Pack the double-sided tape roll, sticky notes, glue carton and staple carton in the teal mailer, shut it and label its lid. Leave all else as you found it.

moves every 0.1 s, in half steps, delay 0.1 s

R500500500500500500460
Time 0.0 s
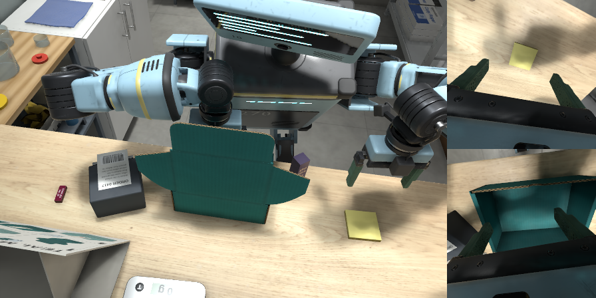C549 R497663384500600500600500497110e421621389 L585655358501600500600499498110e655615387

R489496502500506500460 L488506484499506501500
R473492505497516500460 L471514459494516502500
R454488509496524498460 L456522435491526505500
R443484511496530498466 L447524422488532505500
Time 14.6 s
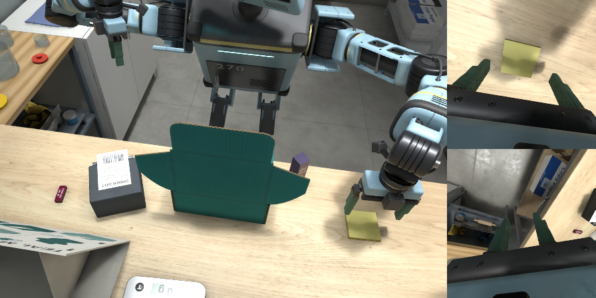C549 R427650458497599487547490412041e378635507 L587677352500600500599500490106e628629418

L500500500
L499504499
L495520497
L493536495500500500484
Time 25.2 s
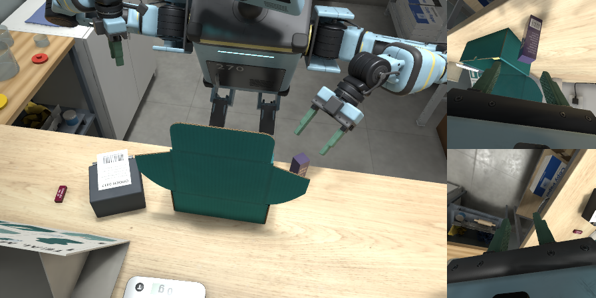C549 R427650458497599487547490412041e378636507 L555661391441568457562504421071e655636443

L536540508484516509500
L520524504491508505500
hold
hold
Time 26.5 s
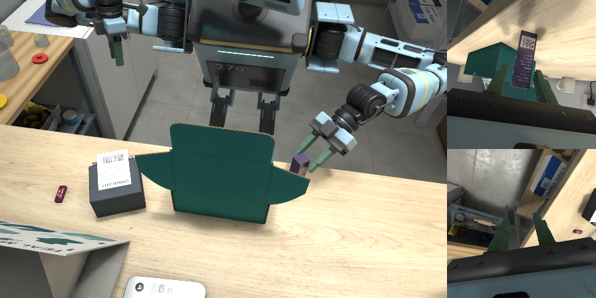C549 R427649458496599487547490412041e378635507 L551675387432560458552500415045e657644445

hold
hold
L501500501500500500482
hold
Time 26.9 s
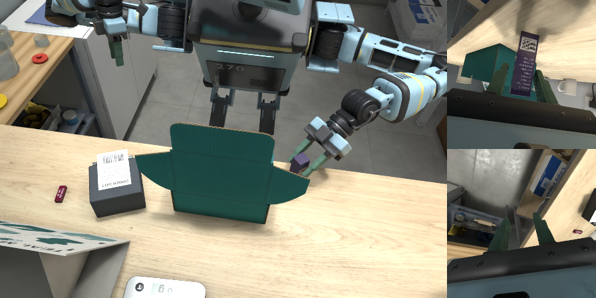C549 R427650458497599487547490412041e378635507 L548677385432560458552500415045e656644443

L500500500
hold
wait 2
L512472508
L523442514501500499500
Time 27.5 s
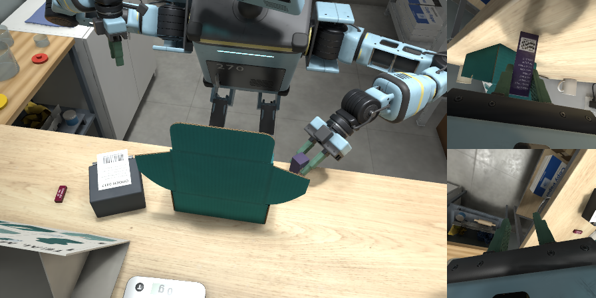C549 R427650458497599487547490412041e378635507 L548677385432560458552500415030e656644443

L519418512507494493500
L502412506516490485500
L486416496522486480500e459438451
L476426492524484479500e444428443
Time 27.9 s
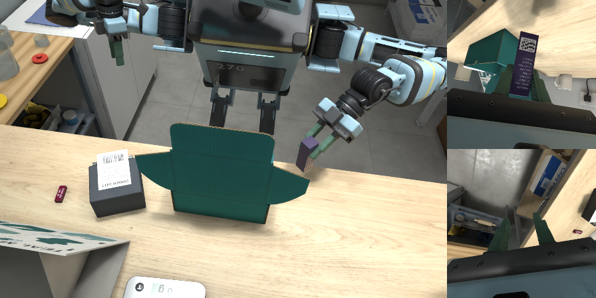C549 R427649458496599487547490412041e378635507 L552661387437566459556502417030e655639443

L469438490523484477500
L465452488524484476500
L458466486524482476500
L451478484523482477500
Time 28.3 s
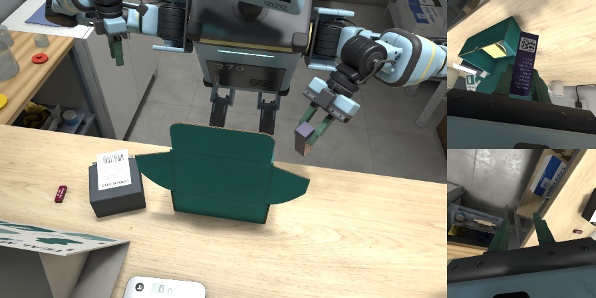C549 R427649458496599487547490412041e378635507 L547649386452580465564505424030e641624431

L446492481523484477500
L443502478524484479500
L439510477524482479500e389466462
L436516476523482477500e380472467
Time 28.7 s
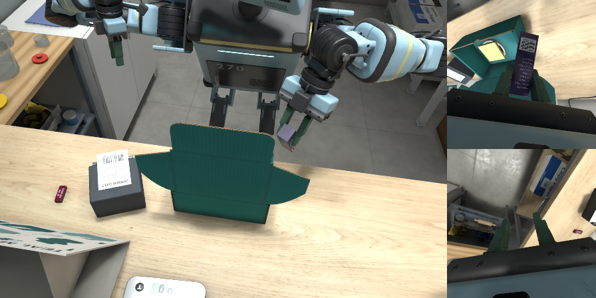C549 R427650458496599487547490412041e378635507 L536646382471592475575506434030e621614420

L433520476523484477500e377484473
L433522476523484477500
L443518478520486480500
L457512485515490487500
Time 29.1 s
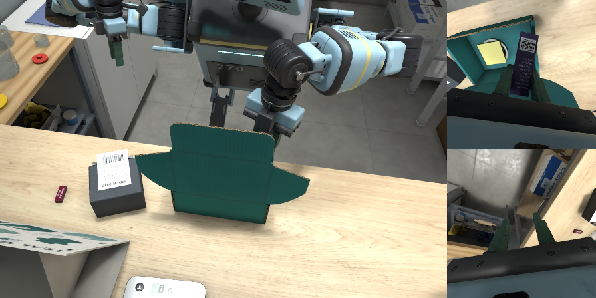C549 R427650458496599487547490412041e378636507 L523649377490599490583503445030e594611414

L476508492507494493500
hold
hold
hold
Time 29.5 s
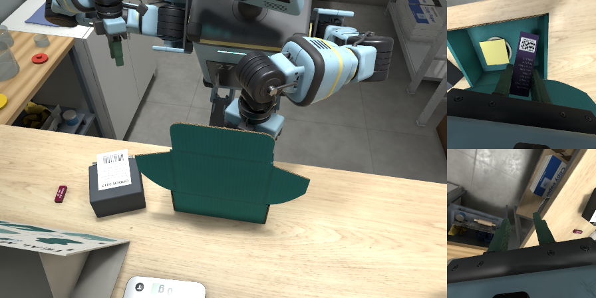C549 R427650458496599487547490412041e378636507 L515651374499600499587500450030e582612413

L499530499
L497562500500498500500
L499584499e511530485
L499586499
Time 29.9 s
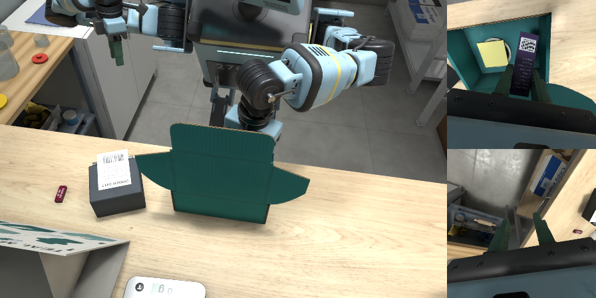C549 R427650458497599487547490412041e378636507 L515658374499600499587500451030e583615411

L500584500
L500578500
L497560497
L496544493
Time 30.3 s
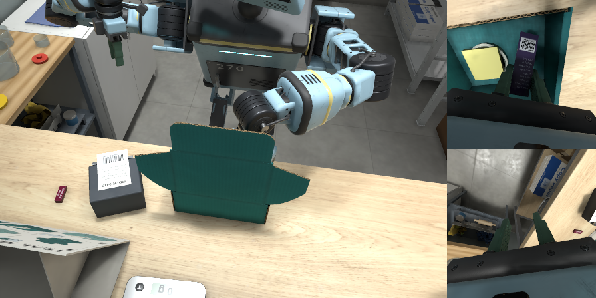C549 R427650458497599487547490412041e378635507 L515676374499600499587500451030e585623409

L495534491e492512497
L496534493
L498534494
L498532494
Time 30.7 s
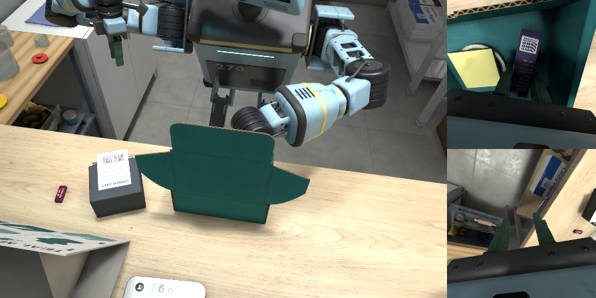C549 R427650458497599487547490412041e378636507 L514684372499600499587501451030e584626407

L497518497
hold
L500502500
hold
L500502500500500500509
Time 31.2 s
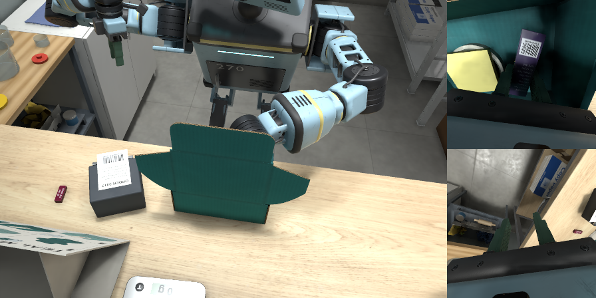C549 R427650458497599487547490412041e378636507 L513688372499600499587501451030e584629407

hold
hold
hold
hold
hold
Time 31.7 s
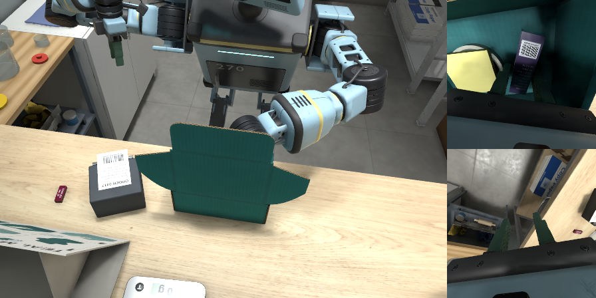C549 R427650458497599487547490412041e378636507 L513688372499600499587500451038e583629407

hold
hold
R489510472497490503506 L500468500
R478520445493480507500 L500436500
R469528426492472509500 L499410499e494454514
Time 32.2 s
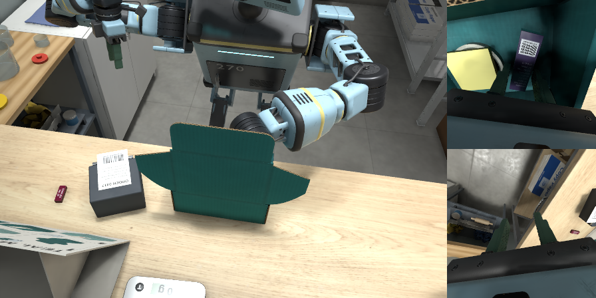C549 R426651454496599485551489415047e378636507 L513684372499600499587501451039e584628407

R465530416491468511500 L503404500
R464532411488466511500 L521404503497504500500
R466532410488466511500 L544416504496512498500
R467530412488466511500 L573440504494520500500
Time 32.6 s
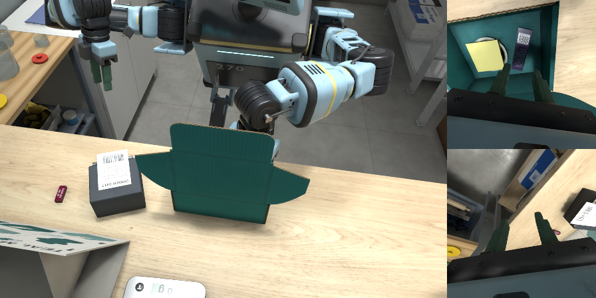C549 R418658437494597477570488430047e378638503 L516664372499600497586500449039e584618410

R467530412488466511500 L592462507493526498500e588478515
R467530412487466512500 L602474506493528498500e599484522
R467530414487466512500 L600474507492528499500
R466532413488466511500 L603474508493528498500
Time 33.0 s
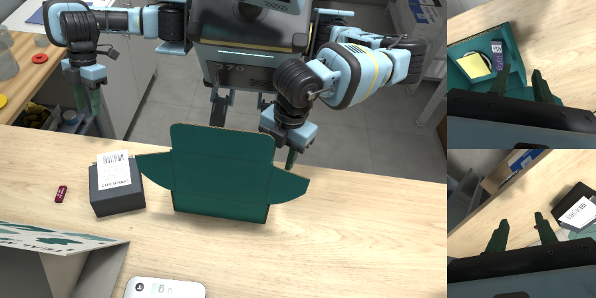C549 R411664418493594467586489451047e379639499 L536656373499600492575496434039e601614414

R467532412488466511500 L597474507492528497500
R467530412487466512500 L582478505493524498500
R467530412487466512500 L563484505496518498500e552500526
R466532410488466511500 L535490504499510499500
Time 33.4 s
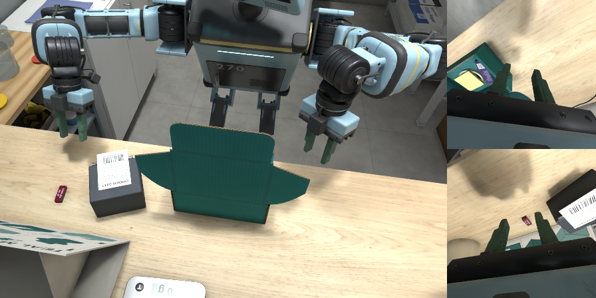C549 R405671400496591458596493475047e379641492 L555650375498599487561491421039e620615419

R467532412488466511500
R471526425490472509500
R478520442491480508500
R489510467494488505500
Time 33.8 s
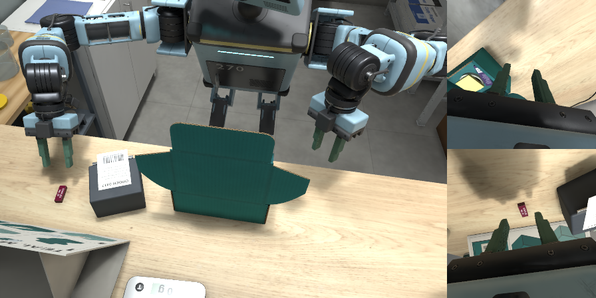C549 R398677383500588452600499497047e381643484 L557650375498599487558490419039e623614422

hold
hold
hold
R502518487
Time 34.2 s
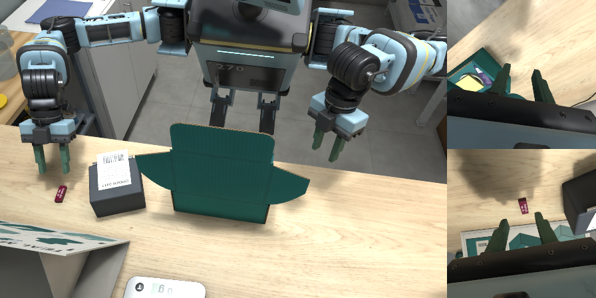C549 R397678380500587450600500501047e382644482 L558650375498599487559490420039e623614422

R507536475500502500485e507502478
R509546471
R506540473
R501538477
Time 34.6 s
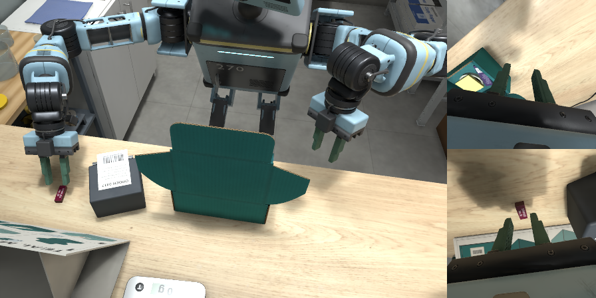C549 R399685375500587450600500500032e383645478 L558650375498599487559491420039e623615422

R501530480
R501518489
hold
hold
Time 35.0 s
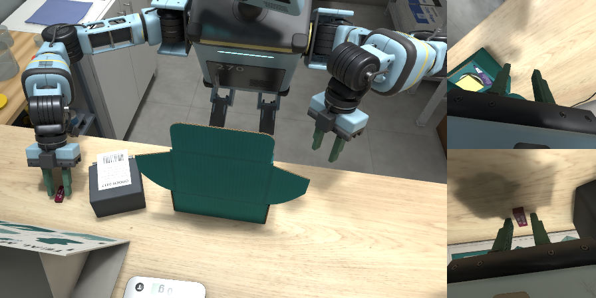C549 R399690372500587450600500500032e385647475 L558650375498599487559490420039e623614422

R499500501500500500480
hold
hold
hold
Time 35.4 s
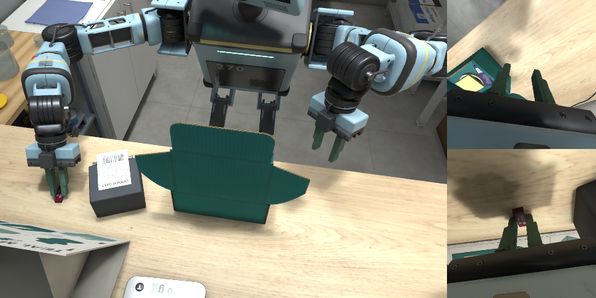C549 R399690372500587450600500500016e384647475 L558650375498599487559490420039e623614422

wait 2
R501470510
R506438519500502500500
R520414520500506500500
R537408515501512499500
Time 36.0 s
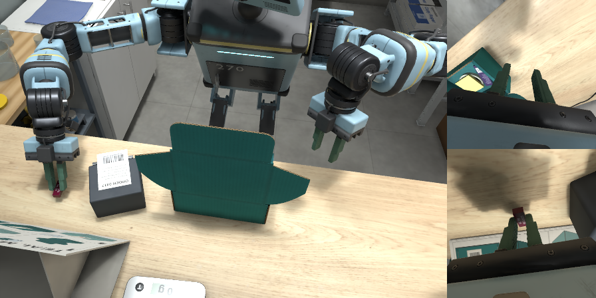C549 R399684374499587450600500499016e384645476 L557650375498599487559490420039e623614422

R552408507501516499500e514458480
R562414501500518500500
R574424502500520500500
R583438504500520500500
